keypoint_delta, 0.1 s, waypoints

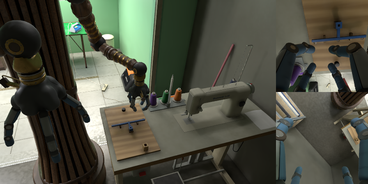R -253 457 418, 0 100 0, 90 0 45, 195, tips 0 -110 179, 109 0 179, 0 109 179, -109 0 179. L 28 862 1006, 0 100 0, -55 0 -83, 58, tips 0 39 179, 40 0 179, 0 -39 178, -40 0 179. Base. Camera 1010, 2 60 80, 100 -3 0

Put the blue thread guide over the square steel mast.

R500500499500501501500500501 L453538470502500492495501507t500500500i500500500m500499500r500500500 B500500499
